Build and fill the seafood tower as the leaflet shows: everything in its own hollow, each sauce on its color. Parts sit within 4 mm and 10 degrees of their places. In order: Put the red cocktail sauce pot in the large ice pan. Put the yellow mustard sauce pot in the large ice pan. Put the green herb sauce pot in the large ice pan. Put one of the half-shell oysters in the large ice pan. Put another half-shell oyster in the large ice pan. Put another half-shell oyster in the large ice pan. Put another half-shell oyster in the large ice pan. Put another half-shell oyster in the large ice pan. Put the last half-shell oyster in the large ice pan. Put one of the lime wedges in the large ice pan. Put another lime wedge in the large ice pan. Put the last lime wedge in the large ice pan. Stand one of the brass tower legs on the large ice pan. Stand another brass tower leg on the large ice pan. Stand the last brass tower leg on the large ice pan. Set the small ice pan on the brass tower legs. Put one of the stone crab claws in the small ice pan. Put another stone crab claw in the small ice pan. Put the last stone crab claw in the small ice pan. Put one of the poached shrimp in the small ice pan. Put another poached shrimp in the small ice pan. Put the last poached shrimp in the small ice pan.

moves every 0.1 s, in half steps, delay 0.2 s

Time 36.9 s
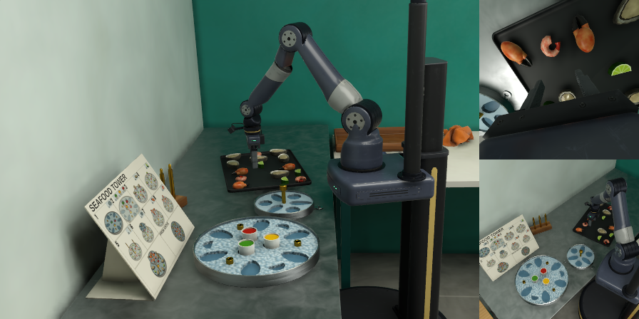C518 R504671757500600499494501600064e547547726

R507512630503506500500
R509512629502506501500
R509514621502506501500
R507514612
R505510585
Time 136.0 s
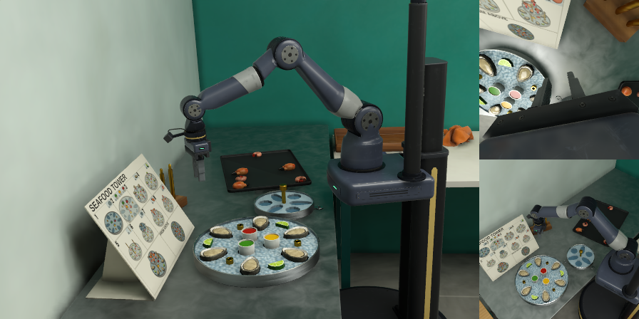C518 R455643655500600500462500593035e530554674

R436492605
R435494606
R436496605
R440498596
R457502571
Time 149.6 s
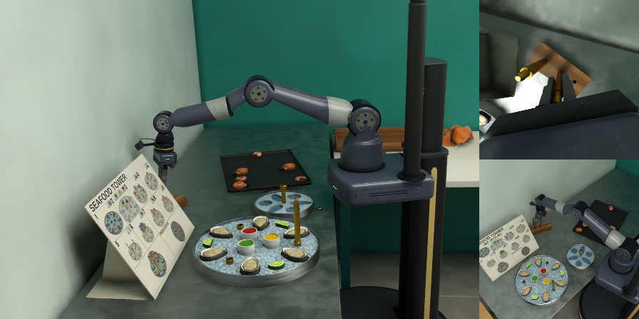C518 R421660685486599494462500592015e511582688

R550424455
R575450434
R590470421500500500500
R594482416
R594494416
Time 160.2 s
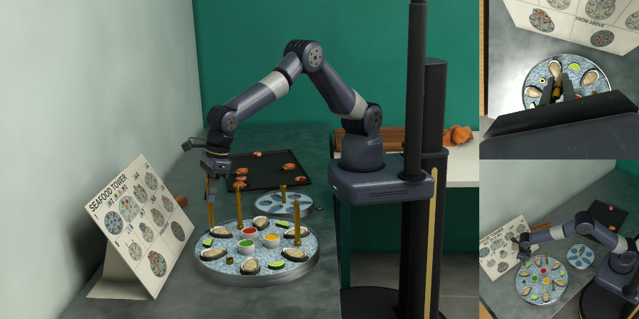C518 R472643586475596490462500593015e545553643

R528530464
R514514485
hold
R502498501
hold
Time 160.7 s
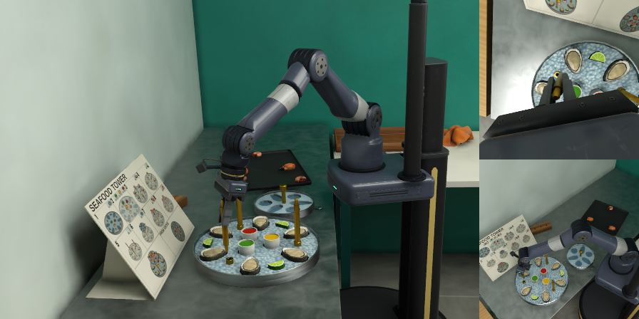C518 R478651577475596489462501593015e547557637

R503498500
R507502491
R513506480
R512510481
R506512492
R503514500500500500500
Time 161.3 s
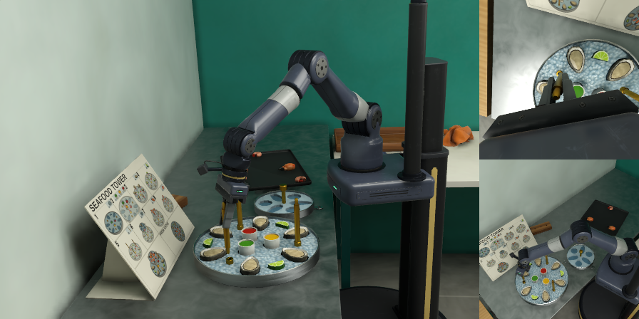C518 R480653573475596489462501593015e547559634

R503514502
R503516502
R503520502
R502520501
R502514501
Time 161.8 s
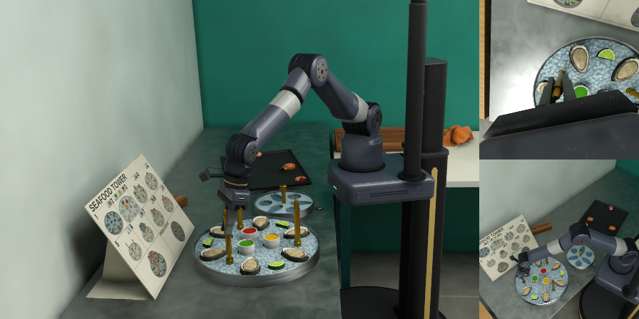C518 R480657573475596490462500593015e546561633

R502506501
hold
hold
R503502502500500500517
hold
hold
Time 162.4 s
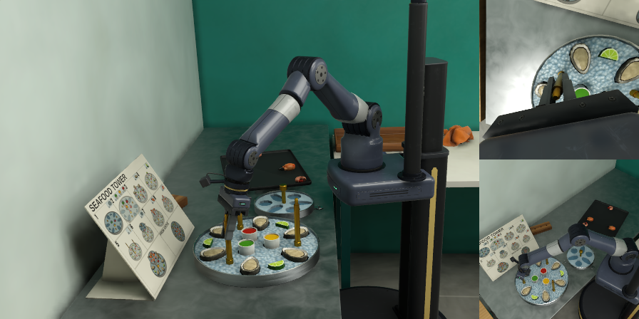C518 R480660573475596490462500593015e546562633

R502496501
hold
hold
hold
hold
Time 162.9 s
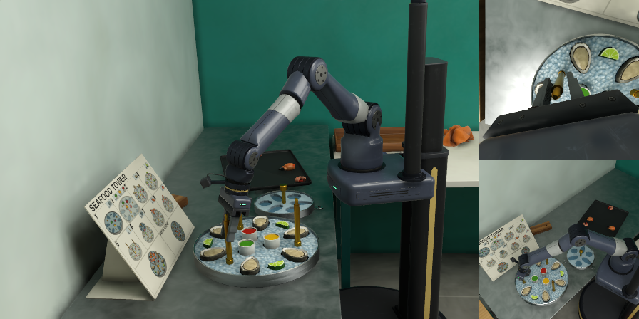C518 R480660573475596490462500593032e546562632

hold
R500498503
hold
R500498503
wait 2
R502478504
R500456503
R502428501
R503414502
R507420511
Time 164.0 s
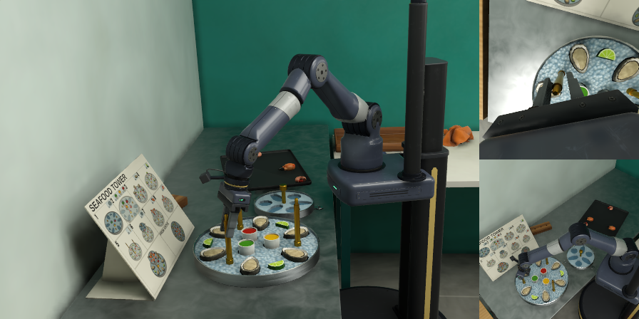C518 R480654573475596490462500593032e547559634

R512442527500500497512
R526460558500502497500
R541474590501504496500
R551484613501506493500
R554494619502508491500
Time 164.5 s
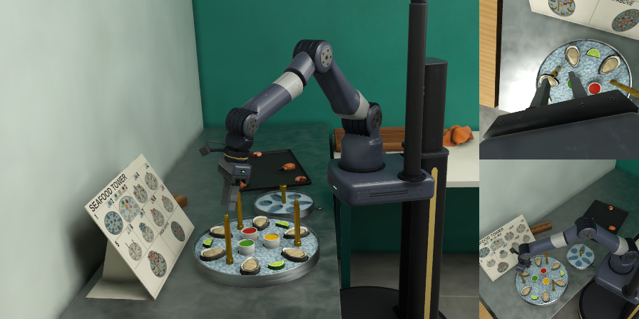C518 R484638582476597490463501593044e554545645

R556500623503508490500
R556504623503508490500
R555510622503508490500
R556512623503508490500
R556516623505508491500
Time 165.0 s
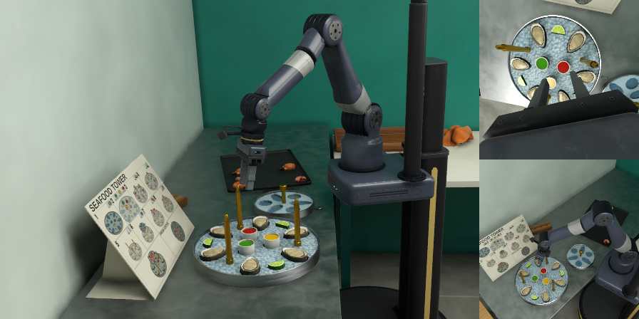C518 R499638613484598493470502595044e564532663

R555522622505508491500
R553528617505508491500
R554532619503508490500
R553538617503508490500
R551544613505508491500
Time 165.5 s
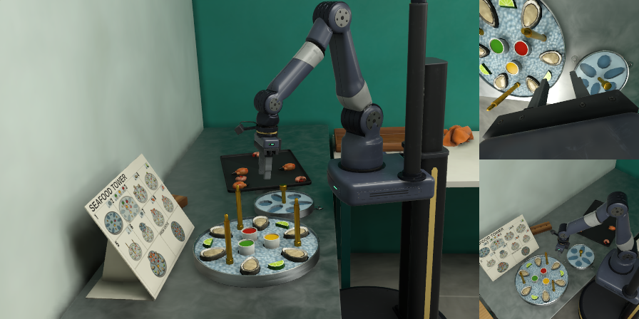C518 R513644646491600496477502597044e572526676

R546552604506506492500
R543558594505506494500
R529550566504504495500
R518536539502502497500
R508518519
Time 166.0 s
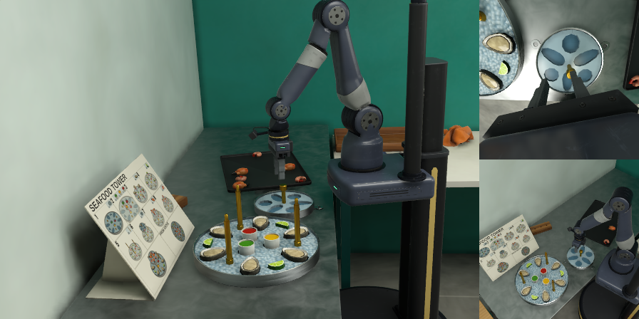C518 R526657673499600499483501599044e568527683

hold
hold
R500500500
R500504500
R500520500
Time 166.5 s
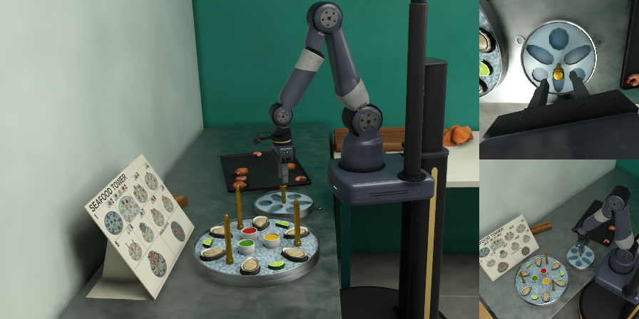C518 R527661676500600500484500599044e566527683

R500536500
R500544500
R502546501
R502534501
R502522501500500500468
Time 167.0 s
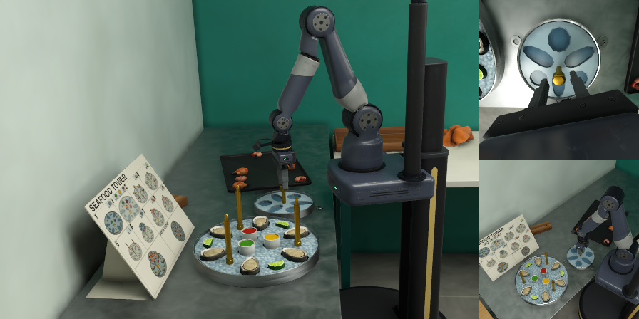C518 R527669676500600500484500599044e556532681

R502514501
R500508500
hold
hold
R500488500
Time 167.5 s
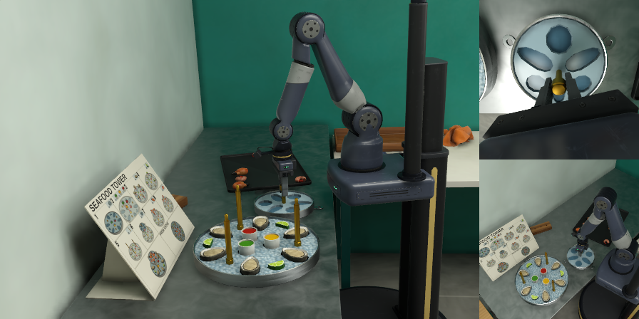C518 R527674676500600500484500599025e552534680

R500472500
R500444497
R499418494
R495402486
R491400475
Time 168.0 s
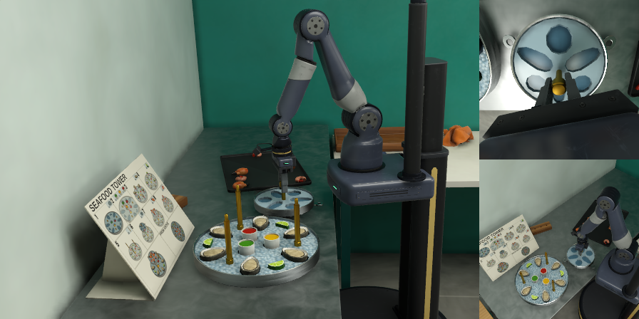C518 R527666676500600500484500599025e563529682

R486402463
R483410454
R477416442
R475426432
R472438422499498502500
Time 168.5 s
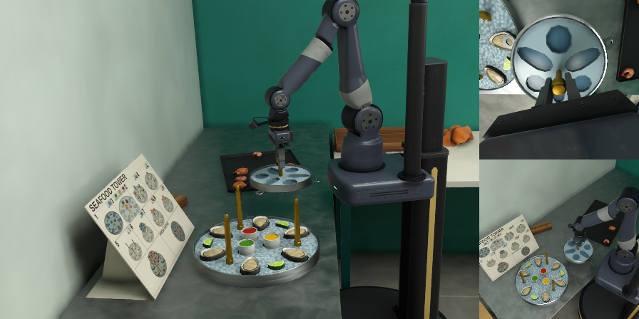C518 R524641667500600500484500599025e582523683

R470448415
R468456411
R467466409
R466474407
R469480407
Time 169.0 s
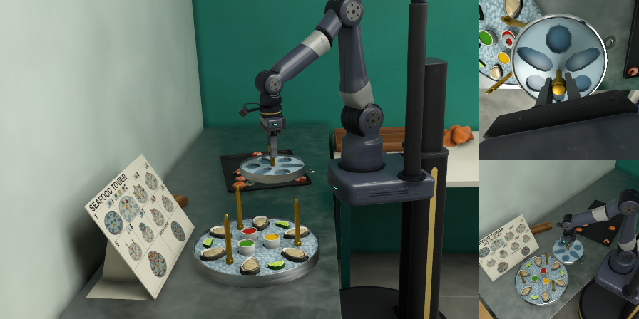C518 R516627644500600500483500599025e578524677

R469486407
R467490406
R465496404
R467500409
R471504414
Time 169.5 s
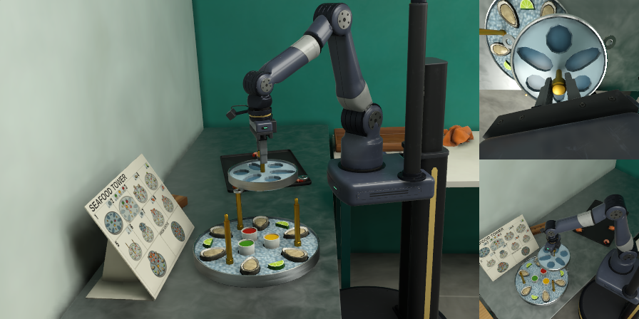C518 R507624618500600500483500599025e567531663

R475504425
R482502445
R489500469
R496498489
hold
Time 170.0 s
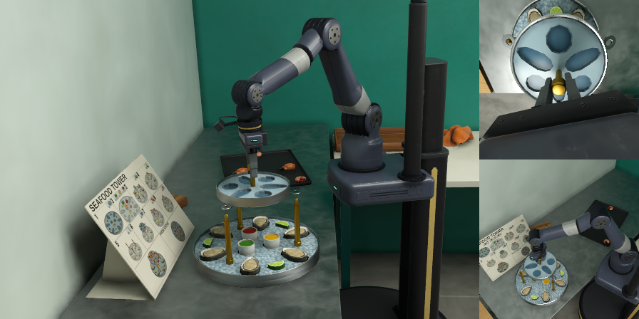C518 R500626598500600500483500599025e559539652

hold
R502492501
R502494501
R503500502500500497500
R505506504
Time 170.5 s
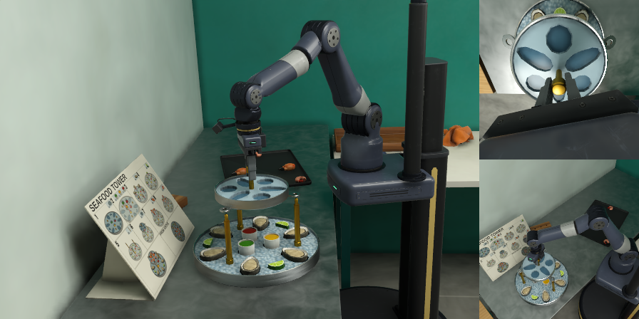C518 R500627597500600500483500599025e558539651

R503508502501502498500
R503506502
R502506501500500500500
R502508501
R502512504
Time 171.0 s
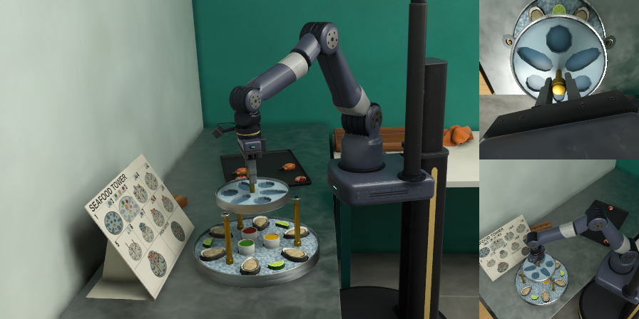C518 R500630597501600500484500599025e557540650

R502512504
R503508502
R502504501
hold
hold
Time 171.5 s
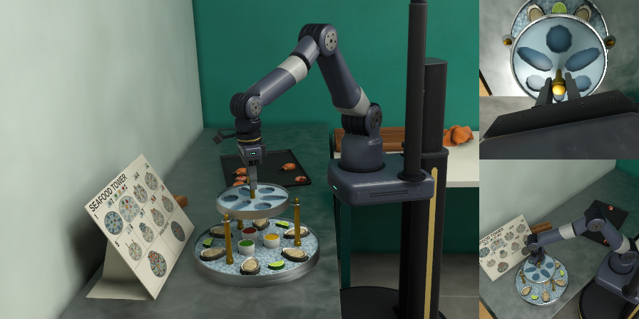C518 R500634597501600500484500599025e556541650

R502504504500500500517
hold
hold
R502498501
hold
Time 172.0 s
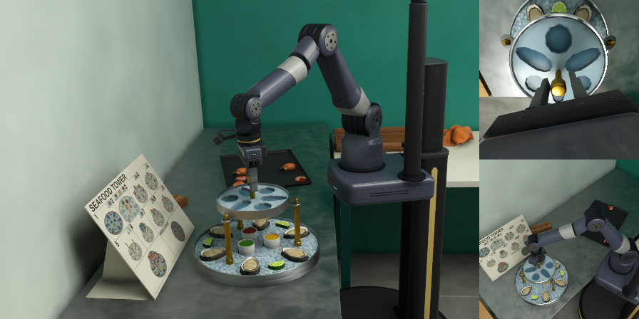C518 R500635597501600500484500599042e556541650

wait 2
R502480501
R502456501
R500422503
R501404506
R500410516
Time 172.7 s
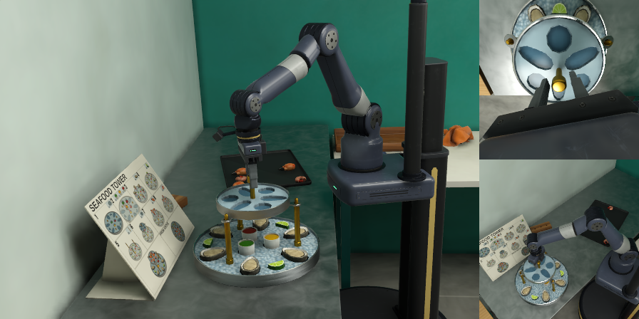C518 R500628597501600500484500599042e558539651

R499438534500498500500
R495476572500496500500
R492504605500494500507
R490524624500492500500
R490536624500492500500
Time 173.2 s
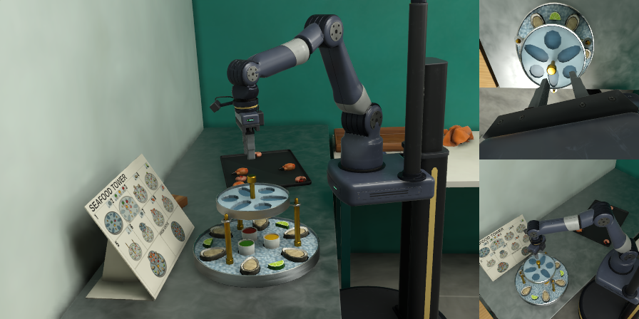C518 R499613608501600500482500598042e563533661

R491544625500490500500
R491548625500488500500
R491550622502488501500
R490552619502490501500
R490556619502490501500
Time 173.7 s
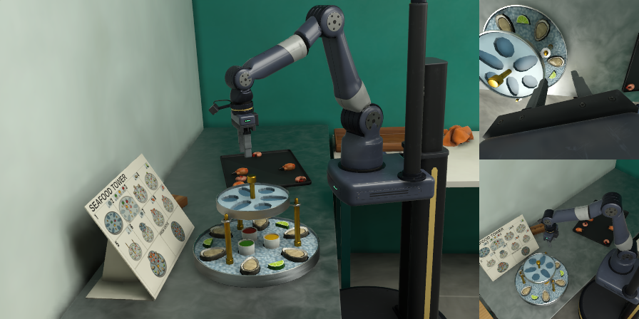C518 R496624641501600499473501596049e565529674

R490556619502490501500
R490558619502488501500
R490558619500488500500
R490558617500490500500
R490562614502490501500
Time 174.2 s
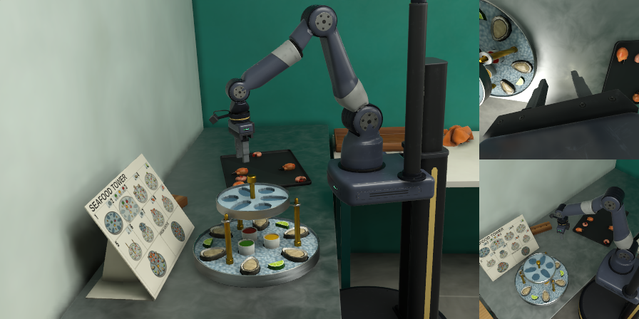C518 R493640673501600500463501593049e558530684

R490564614502490501500
R490564614502490501500
R490566614502488501500
R491568609502488501500
R490570607502492501500
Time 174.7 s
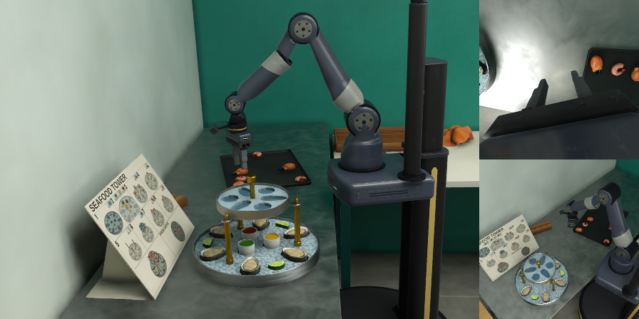C518 R491657704501600499454501589049e546538697

R492566595502494501500
R494554569502494501500
R496538540
R498520516
R499506504
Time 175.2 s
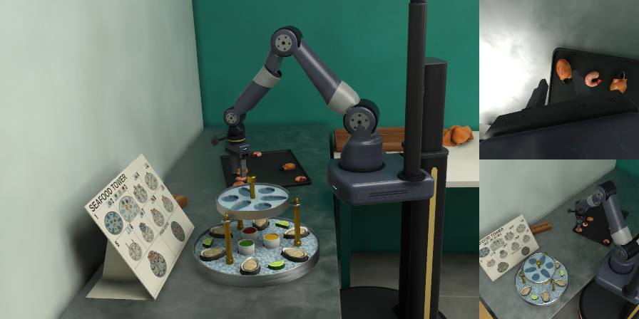C518 R489673727500600499447501585049e536549710

hold
hold
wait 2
R500498497
hold
R501500498
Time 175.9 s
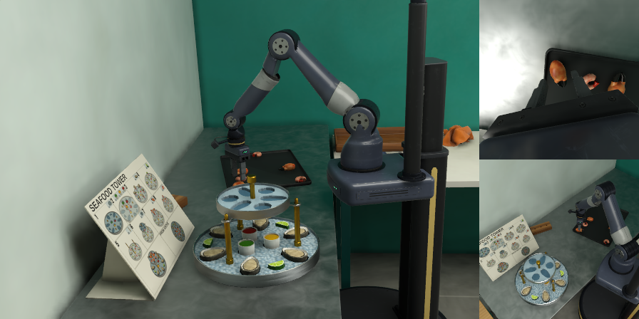C518 R488675729500600500447500585049e536549711

hold
hold
R501520498500502500500
R502540497
R501538498500502500500
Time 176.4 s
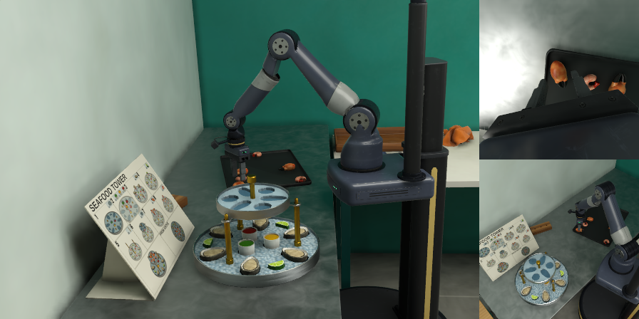C518 R488677728500600500448500585049e535550711

R500522500499502502480
R501512498
R503506500500500500500
hold
R502502501
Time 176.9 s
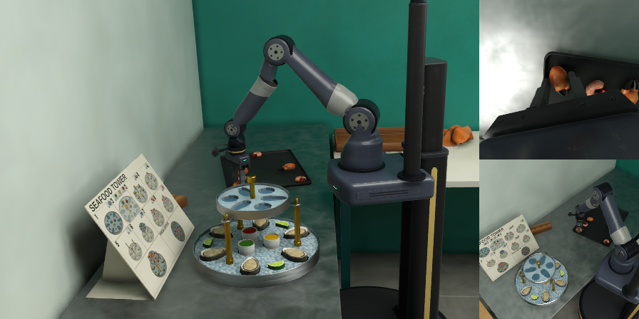C518 R488683728500600500449500586034e532554712

hold
R502502501500500500495
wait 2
R502484501
R502462501
R501434498
R503414492
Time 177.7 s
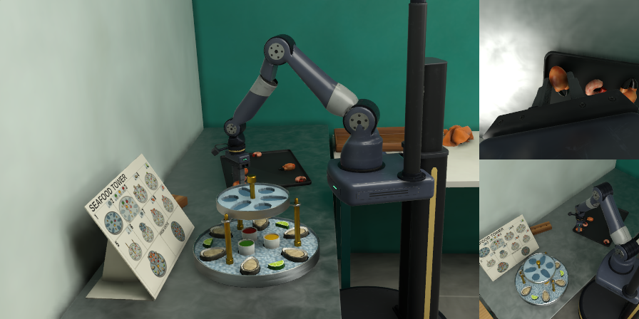C518 R488680728500600500449500586033e534552711

R507408468500502500500
R511414440500506500500
R517424414500508500500
R519430398500512500500
R521438392498516499500
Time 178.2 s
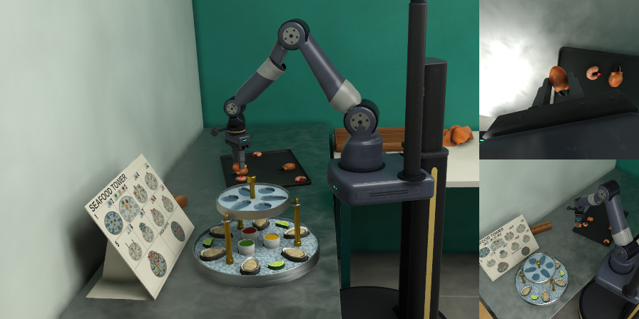C518 R490657716500600500452500588033e547538701

R519444391498518499500
R520446386498518499500
R521448385498520499500
R523452383498520499500
R523454383498520499500
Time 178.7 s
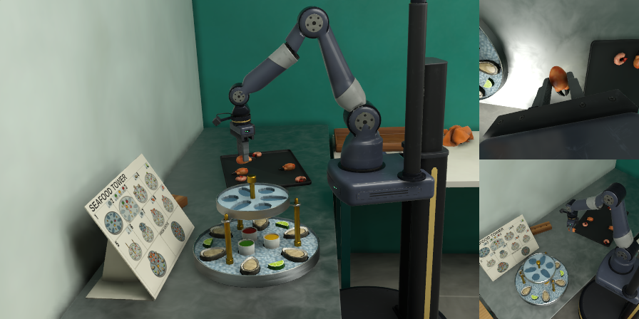C518 R495642687500600501467500594033e560530687

R521456382499520502500
R521456382499518502500
R521458385498518499500
R520460384498520499500
R521462379498520499500
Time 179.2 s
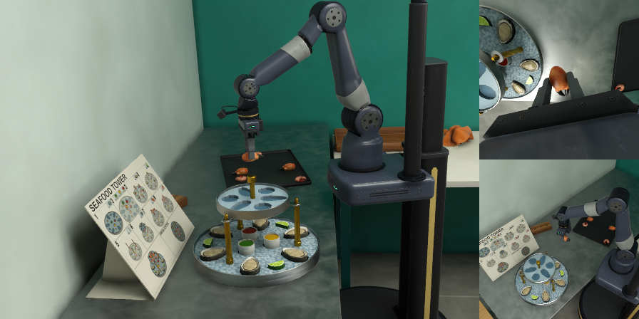C518 R501630655500600501484499599033e569527678

R521462379498520499500
R521464382498518499500
R521468382497518500500
R522470378497518500500
R521472382498516499500
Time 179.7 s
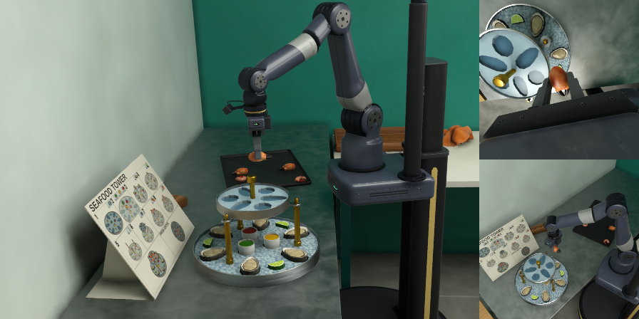C518 R507620623500600501502499600033e570528668

R521480392498514499500
R517490407500510500500
R511510440
R507530472497502500500
R503558492
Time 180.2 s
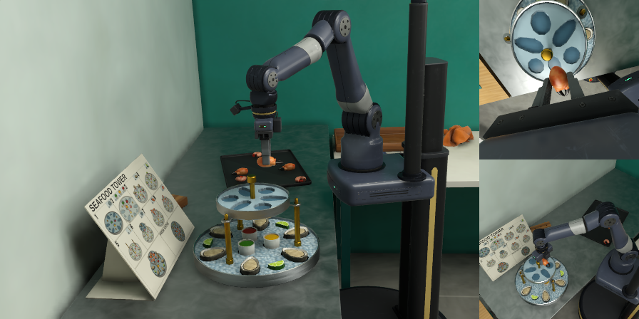C518 R512617596500600501513499599033e567534655

R502576501
R500568503
R500550503
R502522501
R502506501
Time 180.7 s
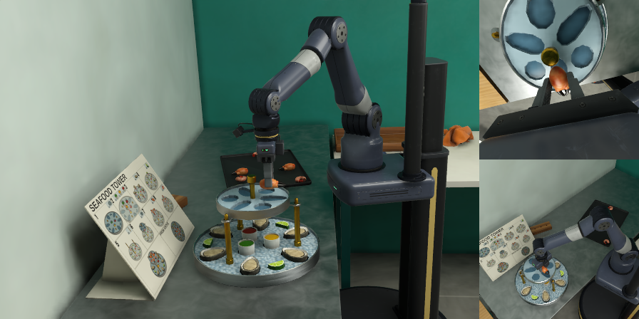C518 R512634595500600500513500599033e563537651

hold
R500498503
hold
hold
R502498504
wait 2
R500498503
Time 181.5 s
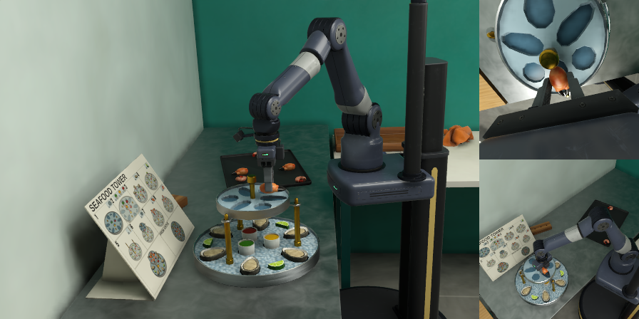C518 R512635595500600500513500599033e563537651

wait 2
R500510503
R500520503500502500500
R500524503
R502522504
R500518503
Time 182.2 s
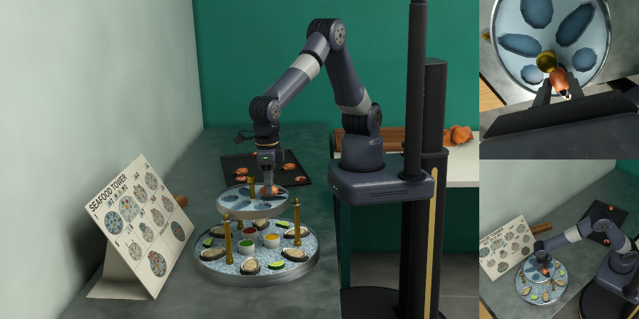C518 R512638595500600500514500599033e562538649

R500512503
R502508501
R502504501500500500512
R502502501
hold
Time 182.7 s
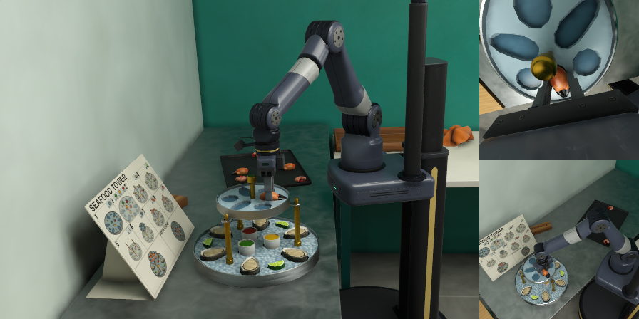C518 R512642596500600500514500599037e561539648

hold
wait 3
R500480503
R501460506
R504438524
R509432547
